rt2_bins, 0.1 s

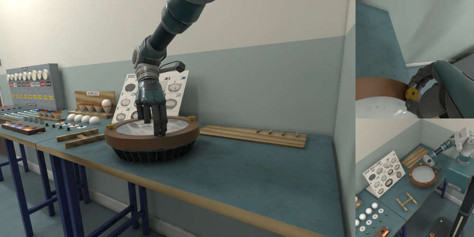R 357 -240 103, 0 0 -100, -74 -68 0, 18, tips 15 30 124, 24 64 125, 6 63 125, -9 40 64, -21 39 58. Base. Camera -85 -577 249, 83 52 -21, 52 -85 -5

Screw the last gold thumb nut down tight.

0 128 128 128 128 128 125 246 129 129 128 128 128 128 128 128 128 128 128 127 128 128 128 128 128 128
